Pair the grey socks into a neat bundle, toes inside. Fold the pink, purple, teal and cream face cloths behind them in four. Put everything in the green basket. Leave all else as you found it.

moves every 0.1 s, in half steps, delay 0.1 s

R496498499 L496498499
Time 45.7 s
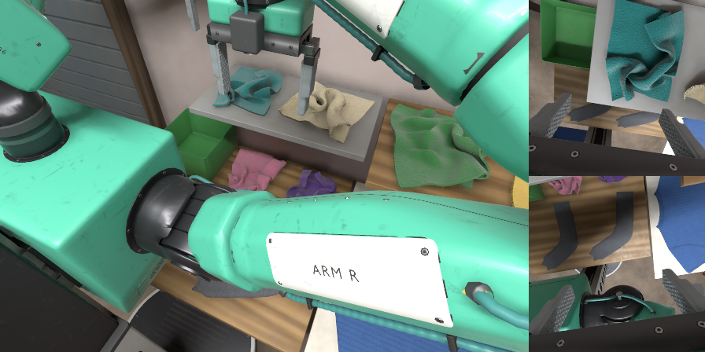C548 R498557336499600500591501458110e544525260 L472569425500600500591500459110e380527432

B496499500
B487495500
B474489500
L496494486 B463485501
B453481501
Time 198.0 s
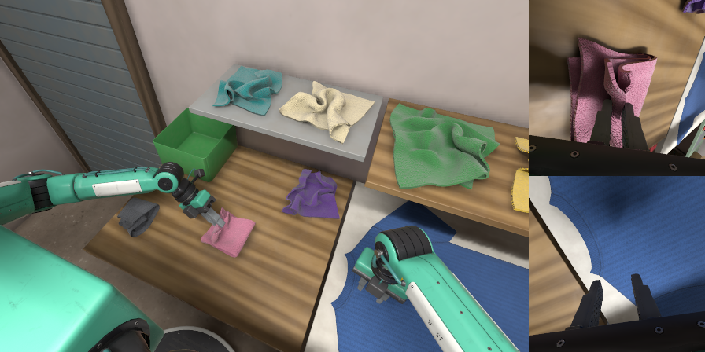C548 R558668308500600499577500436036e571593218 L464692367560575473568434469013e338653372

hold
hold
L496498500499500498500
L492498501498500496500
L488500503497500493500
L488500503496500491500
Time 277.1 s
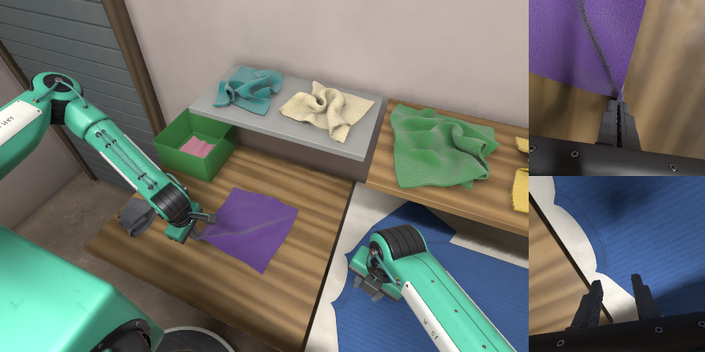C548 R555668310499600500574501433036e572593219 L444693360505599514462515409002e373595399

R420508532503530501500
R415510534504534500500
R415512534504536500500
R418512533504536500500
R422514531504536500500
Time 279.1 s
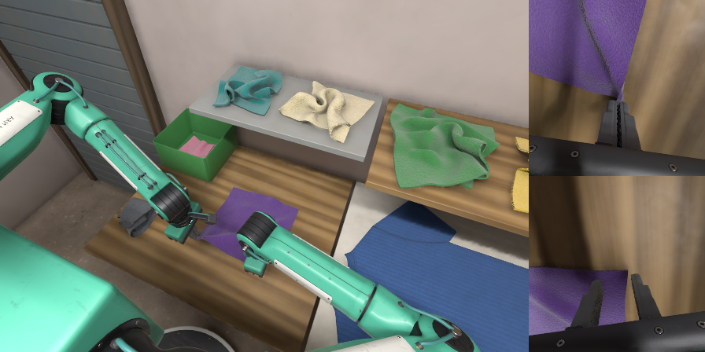C548 R496690335504599510461510409036e565629269 L444693360505599514462515409002e373595399

R488528503502508499500
R492524501500508500500
R496516500
R497510499500502500500
R497504499
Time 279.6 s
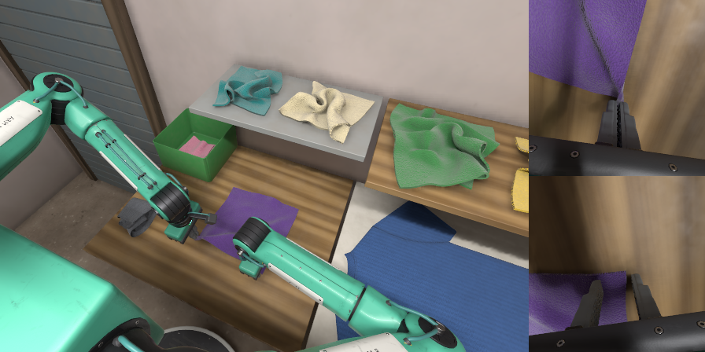C548 R493696336505599509455511411036e562634271 L444693360505599514462515409002e373595399

hold
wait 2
R499500498
R499502498
R497504499
R498504501
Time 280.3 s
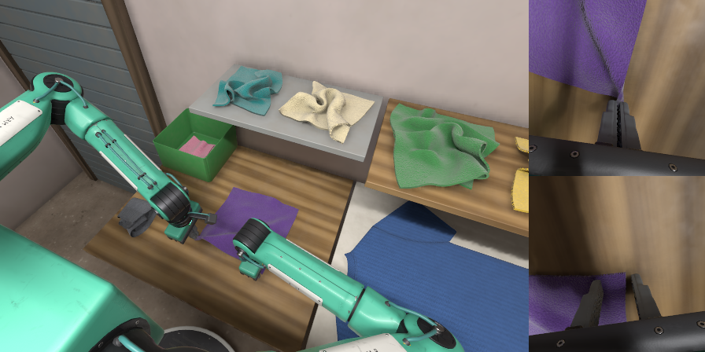C548 R493697336505599509455511412036e562634271 L444693360505599514462515409002e373595399

R500504500
R500504500
R499504498
R497504499
hold
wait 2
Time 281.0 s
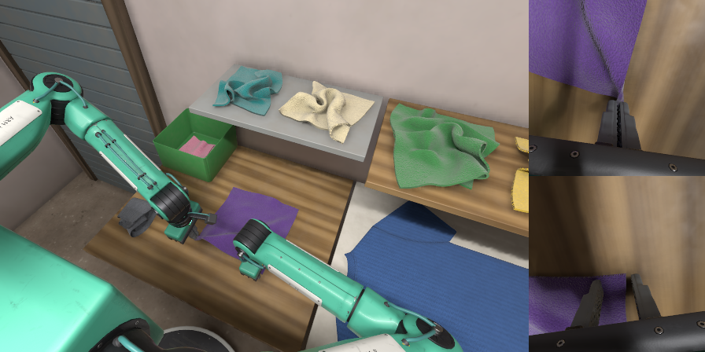C548 R493698336505599509455510411036e562635271 L444693360505599514462515409002e373595399

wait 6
R497502499502500499496
hold
R501502502502502499493
hold
R500502500500500500497
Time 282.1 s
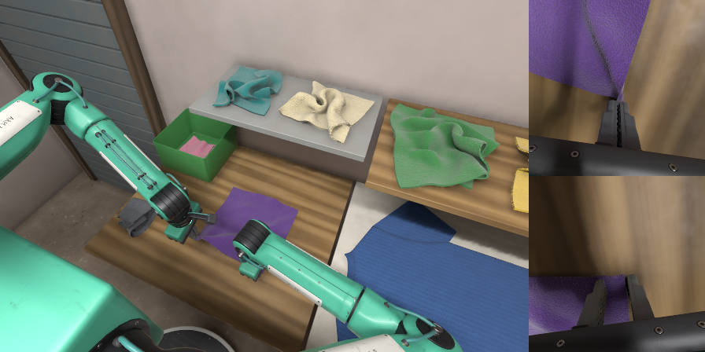C548 R493698336505599509454511412027e562635270 L444693360505599514462515409002e373595399

hold
R498504501502500499495
hold
hold
hold
R499502498500500500493
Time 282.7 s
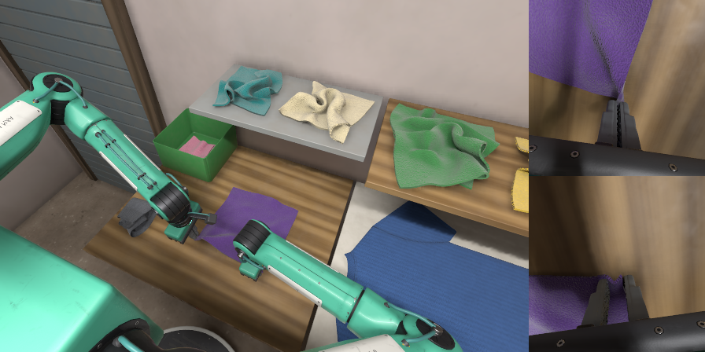C548 R493698336505599510455511412020e562635270 L444693360505599514462515409002e373595399

hold
hold
R499504498
R499504498500500500493
R499504498497500499493
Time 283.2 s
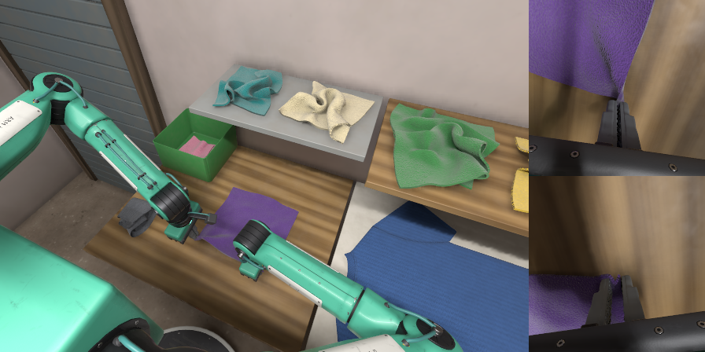C548 R493699336505599510455511412014e562635270 L444693360505599514462515409002e373595399

hold
hold
R498504496500500500500
hold
hold
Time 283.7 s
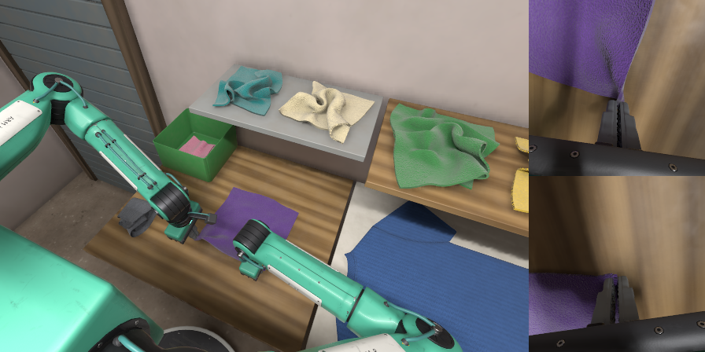C548 R494698336505599510455511412005e562635271 L444693360505599514462515409002e373595399

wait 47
R498500496
R498494495 L498496495498500501500
R496486491 L496494491498502501500
R493478490498498501500 L493490490498502501500
R492470488498496501500 L492486486498502501500
R493466485500496500500 L490484483496502500500
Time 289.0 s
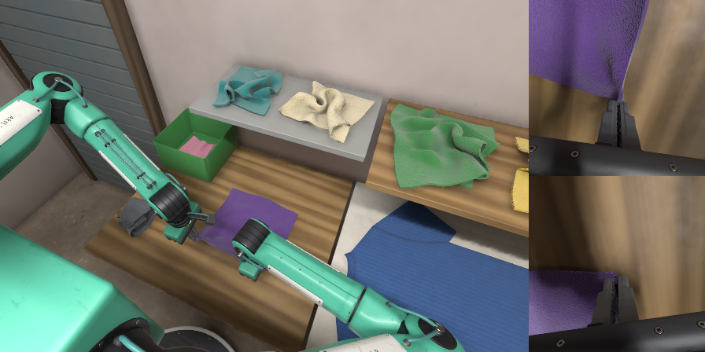C548 R493696335505599509455511411005e562634270 L443692359505599512461513409002e372595399

R493464484500496500500 L491484480496502500500
R490464483498496501500 L491482480496502502500
R490466483496498502500 L490480478495502502500
R491468480495500502500 L489478476493502503500
R490468478493500503500 L487476477495500502500
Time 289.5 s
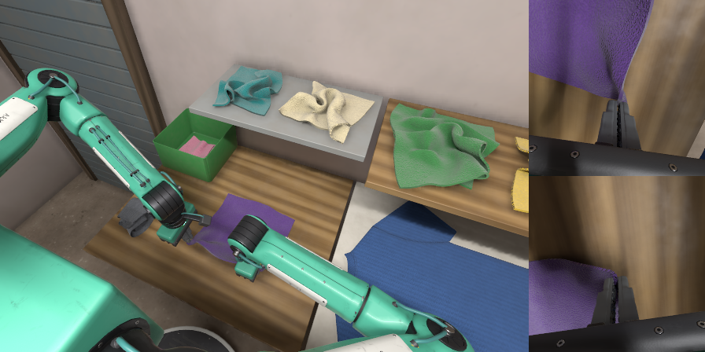C548 R491687330504600508458509410005e564631270 L441687354504600508459509409002e371592399

R487468477493500503500 L487476477495500502500
R487470477495500502500 L488474474493500503500
R487470477495500502500 L488470473493500503500e503480501
R489474476495500502500 L488472474495500502500
R491478480495500502500 L491478480495500502500
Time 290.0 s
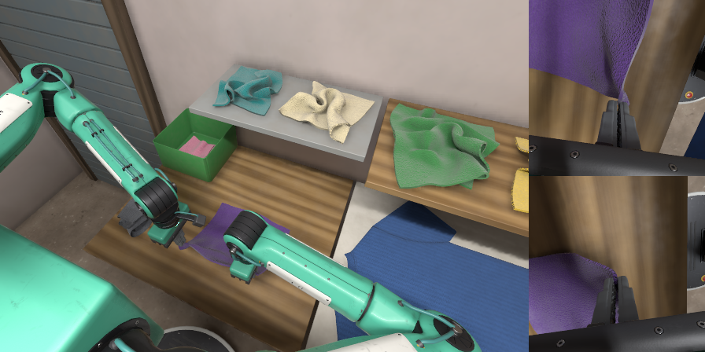C548 R489678324501600503458503409005e565628270 L438680347501600502459503409002e371589399

R492486486 L492484486
R494492492497500499500 L493490490498500501500
R496494495
L499498498
hold
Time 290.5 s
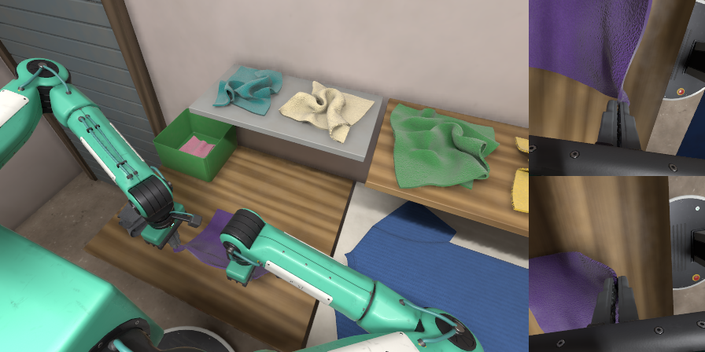C548 R487675321500600500458500409005e565627271 L437676344500600500459500409002e371587399

hold
R499498503498500501500 L499496503498500501500
R502498505496500502500 L502494505496500502500
R506496513493500503500 L506494513493500503500
R511496519491500504500 L509492520491500504500
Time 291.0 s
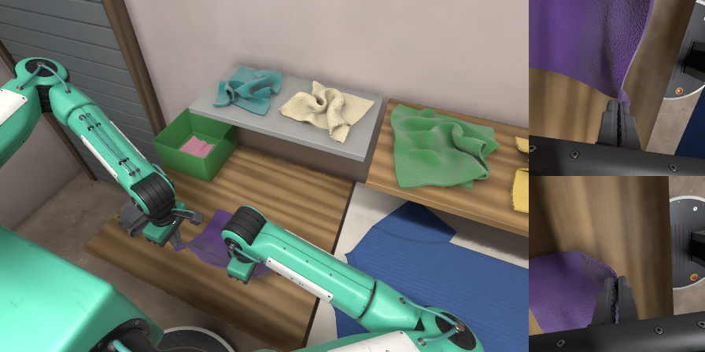C548 R488675322499600497458497409005e565627271 L438676345499600498459498409002e370586399

R513496525489500505500 L512490526487500506500
R514496526487500506500 L512490527485500505500
R517496527485500507500 L513494529485500505500
R517496527485500507500 L513496529485500507500
R516498526485500507500 L515498528487500506500
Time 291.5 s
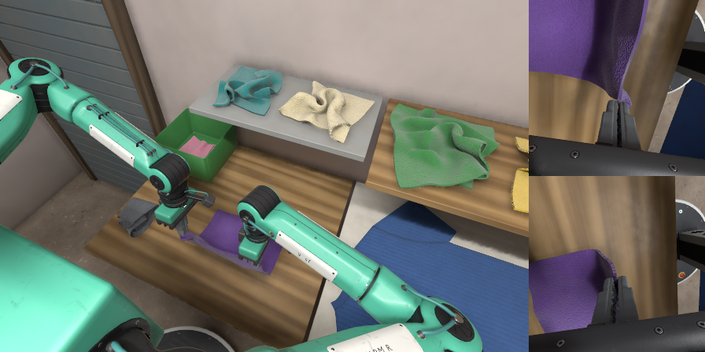C548 R492674330493599485459484410005e565626275 L441674353494599485459484410002e367586400

R514502526487500506500 L515500528487500506500
R515506528487500506500 L513504529487500506500
R517508527487500506500 L514508531487500506500e511512500
R517512527487500506500 L515512528487500506500
R516514526489500505500 L514514526487500506500
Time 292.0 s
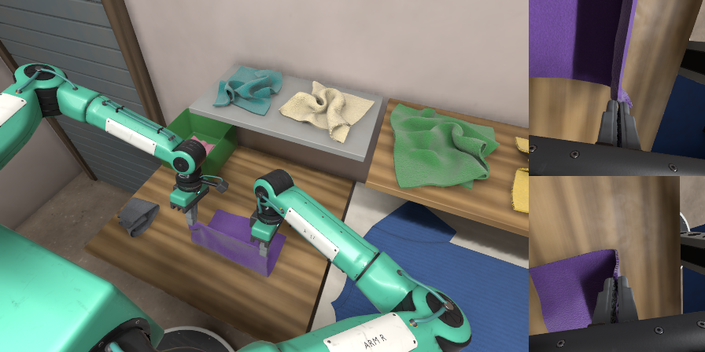C548 R497676338487595472461470413004e563626280 L446675362488595473461470413002e368590399

R513516525489500505500 L514516526487500506500
R513516523487500506500 L512516527487500506500
R514518522487500506500 L512518525487500506500
R513520523487500506495e485502529 L511520524487500506500
R512524521487500506500e486492533 L510522522487500506500
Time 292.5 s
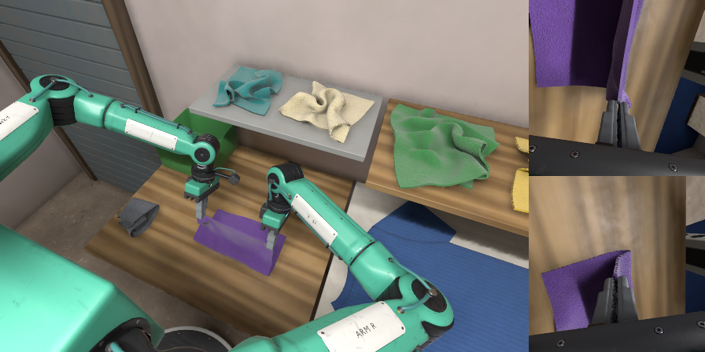C548 R501681345482590461463457418004e560628285 L450680369482590461463457418002e372596399

R512524521487500506500e488488536 L511522524487500506500
R513524518486500504500e484496533 L509526520487500506500
R510524517487500506500 L508526518487500506500
R508524514489500505500 L507528515489500505500
R507526510489500505500e482504528 L506530513491500504500
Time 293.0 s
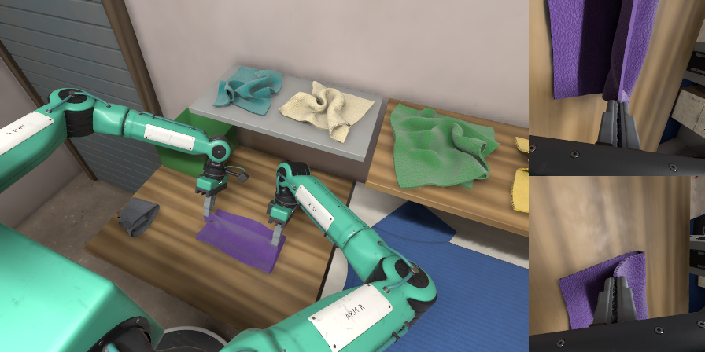C548 R504688351477583450466445424003e556627293 L453688375477583449466445424002e379604397

R506522508491500504500e486494528 L505528511493500503500
R503518507495500502500e487494525 L503524507493500503500
R502512504496500500500 L500518504
R500506500 L501510502498500501500
R499502498498500501500 L498504501
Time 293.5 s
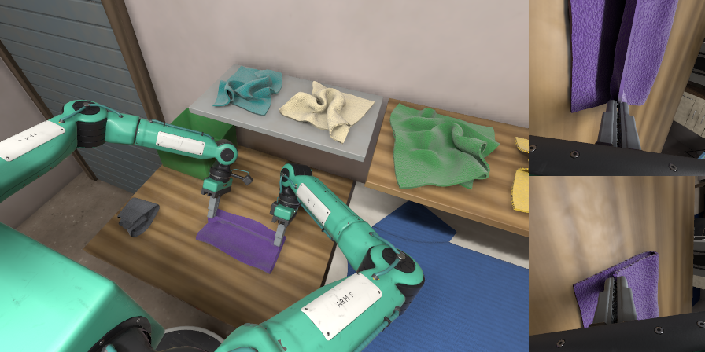C548 R506693353475579444467439428003e553627299 L454695378475579444467439428002e384611394

hold
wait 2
R498498501
R500498504 L499498503498500501500
R503498507 L501498506
R505498511 L503498507
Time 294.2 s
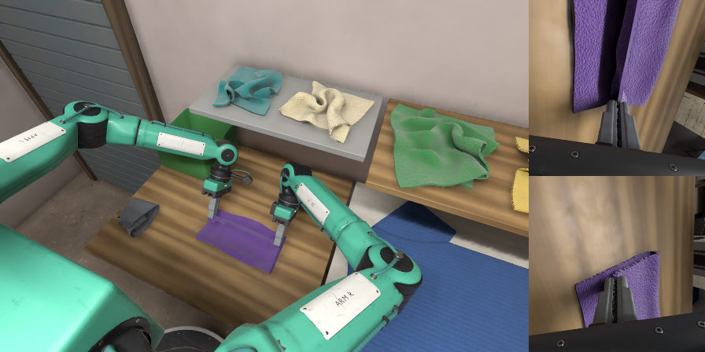C548 R506694354474579444468438428003e553627299 L454695378475579444468438428002e385612394

R506496513 L503498507
R503496512 L503498507
R501498508 L502498505
R500498504499498498500
R501498502 L498498501
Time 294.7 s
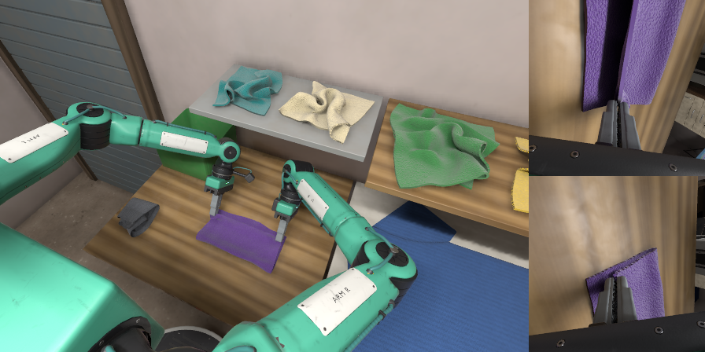C548 R507693357474579444468438428003e551627302 L455695381474578443468438429002e386612394

R500498500500500500500
hold
hold
hold
R497498499500500500517 L497498497500500500518
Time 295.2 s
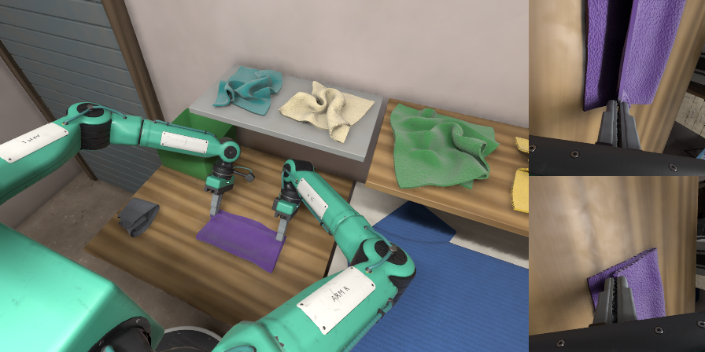C548 R508693357475579443468438428003e551626302 L455695381474578444468438429002e386612394

hold
L499498498
hold
hold
hold
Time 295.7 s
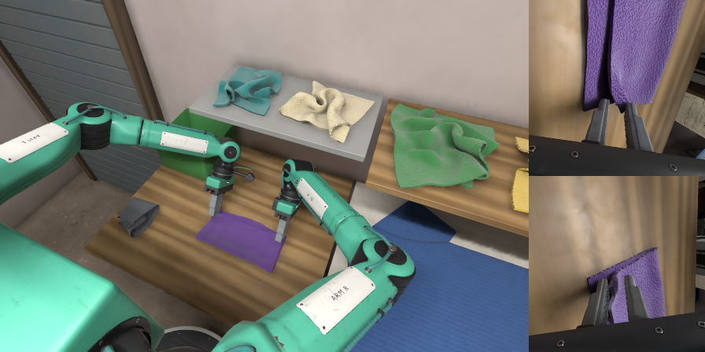C548 R508694357475578443468438428020e551627302 L455695381474578443468438429020e386612394

R501494502504500498500 L499496503504500498500
R503492507507500497500 L501492508507500497500
R507486515515500493500 L505486515515500493500e496476506
R506482519520500491500 L508482518520500491500e495468509
R505482515526498488500 L507482515526496488500e485466511
R506486508527494488500 L502484510528492489500
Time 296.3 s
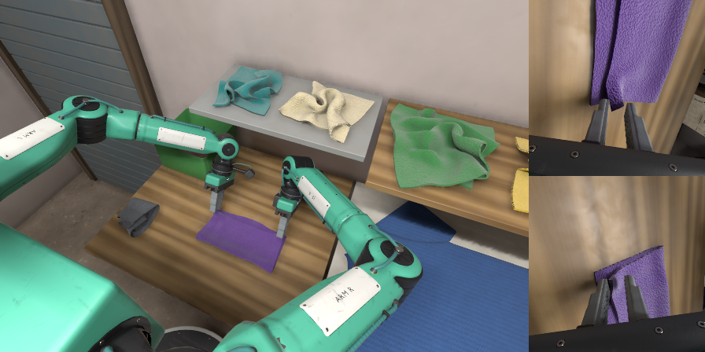C548 R509691361478585452465447423020e553624301 L457692384478585452465447423020e385607395

R505488502528492489500 L499488507531488490500
R506492495529490491500 L495492502531484490500
R507494490528488489500 L493492499529484491500
R508494488530488489500 L493492499529484491500
R509494485529490491500 L492492497529484491500e485470505
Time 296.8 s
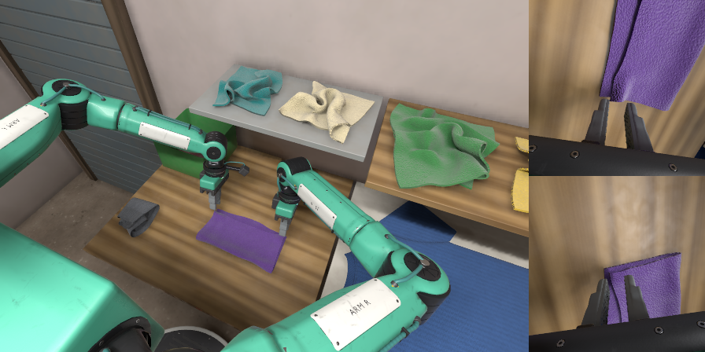C548 R511689361491596475468474409020e560620293 L457690386491597476471474408020e377598398

R511494482526490490500 L491492495527484492500e493466503
R511490480525488491500 L492490493523484492500
R512488477519488494505 L492488493519482494506
R515488469512486497500 L491488491512480497500
R516488462504484500506 L492488488504480500505
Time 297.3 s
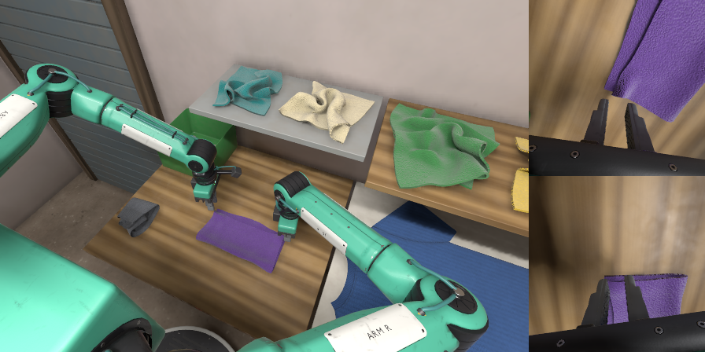C548 R515687356500600499477499403023e566618280 L455687385500600499486499401026e374589399

R521488455502484499500 L492486486503480501500
R526486451502484499504 L491484484503480501504
R530484445500484500500 L491484484502480499500
R531484442500486500500 L491484484502480499504
R528486446502488499500 L491486484501482502500
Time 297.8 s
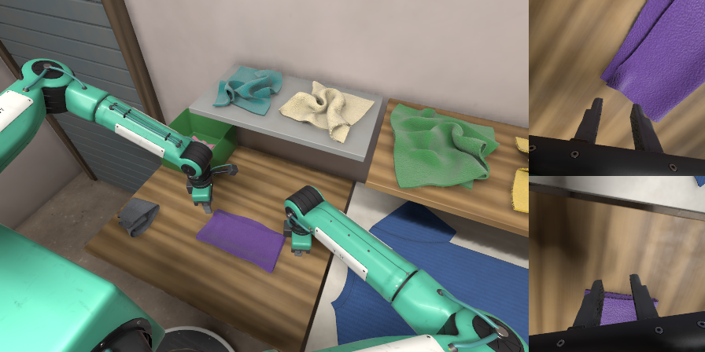C548 R521684344500600503492503400033e572613265 L454684381500600503505503400035e372587399

R525486454502488499503e510472449 L493488485501484502500
R517490466500492500500e505480467 L496490491502488499500
R509494481500496500500 L496494495
R502496490 L495498498500498500500
hold
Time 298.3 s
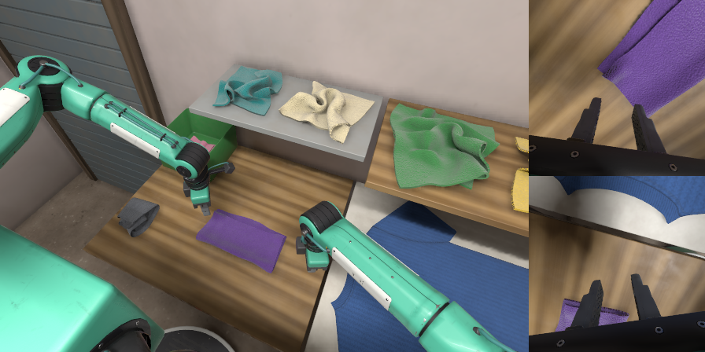C548 R528681333500600504501504400036e574608252 L452681378499600504518504402039e372585399

hold
hold
R501496497500498500500 L502498495500496500500
R504494494500496500500 L507498492500492500500
R512490488498492501500 L517498488500486500500
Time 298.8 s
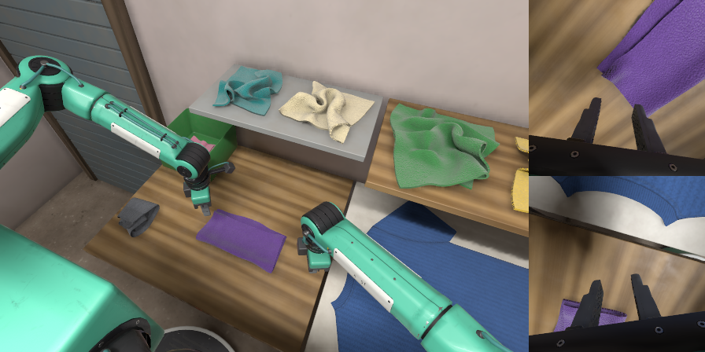C548 R528681332500600504502504400036e574607251 L453681378499600504520504402039e373585399

R517486484497490499500 L527498483500480500500
R522484477497488499500 L538498476500474500500
R525482473498484501500 L543500474500468500500e549510491
R527482472498482501500 L546500470500466500500e557510490
R527482472497484499500 L548500470500466500500e558510487
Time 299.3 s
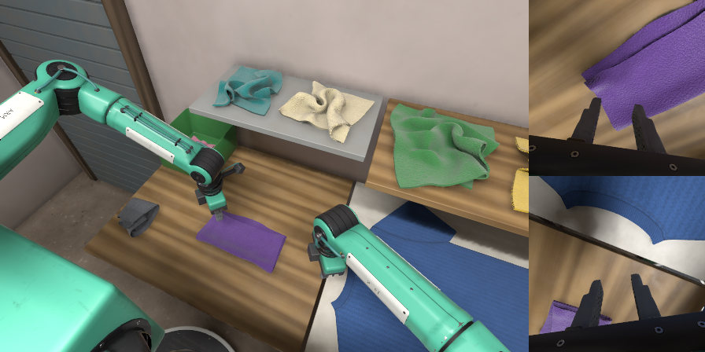C548 R535677327499600502514502401036e575604244 L463682372498600504543504410039e382587398

R527484472497484499500 L550500471500466500500
R524486471497484499500 L550502471500468500500
R525484473497484499500 L552500470502468499500
R527484472497482499500 L553502467502466499500
R526486471499482498500 L557502465500470500500
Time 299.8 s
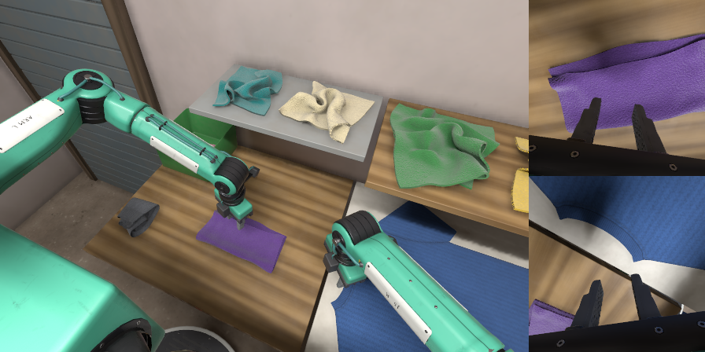C548 R543674320500600500530500405036e575599235 L478682364496600503569505428039e397590393

R525488469500482500500 L559504466501472502500e565514468
R525488467498480501500 L567508463503476503500e576514459
R526490466498480501500 L573512458504478505500e582522449
R527490468500478500500 L571518459502478505500e578528445
R524490471500478500500 L563520465503480503500e570528446
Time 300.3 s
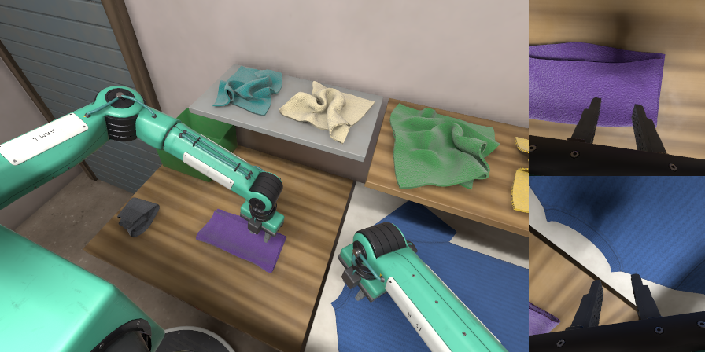C548 R551671311500600500547500412036e573595224 L497685354492600504585509448039e417595383

R518492477499482498500 L543524474503484503500e550526455
R515494484499484498500 L524526485503486501500
R511496491500490500500 L510526493502492499500
R508498494500494500500 L505530496
R506498495 L501526497500500500500
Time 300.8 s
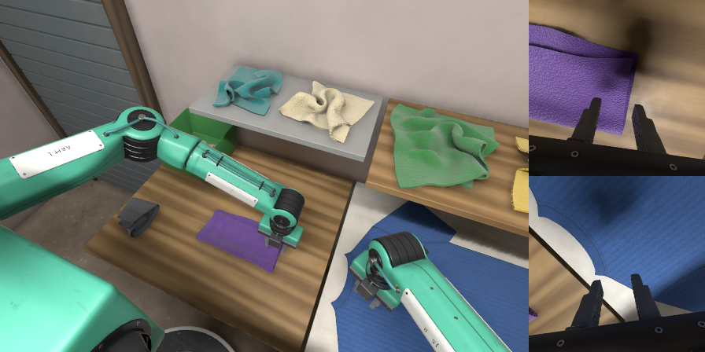C548 R556670307500600500559500420036e571592218 L506692349489599505590512459039e429602373

R505498496500498500500 L499522498
L499516498
L497508499
L497502499
hold
